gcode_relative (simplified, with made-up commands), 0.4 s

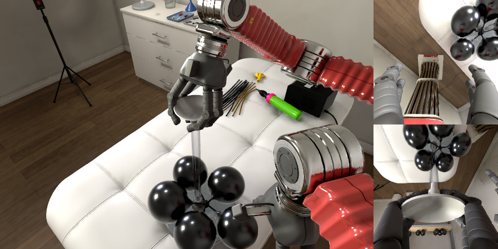R 603 -304 409, 31 33 -89, -71 71 1, 16, tips 19 -18 143, 18 14 142, -18 16 143, -18 -22 143. L 462 -89 293, 0 0 -100, 0 -100 0, 126, tips 18 74 147, 18 -74 147, -18 -74 147, -18 74 147. Camera 612 93 759, 0 -75 -67, -100 5 -5

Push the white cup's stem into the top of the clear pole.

T1 G91 G1 X0.6 Y0.3 Z9.6 A0.0 B0.0 C0.0 S1.3
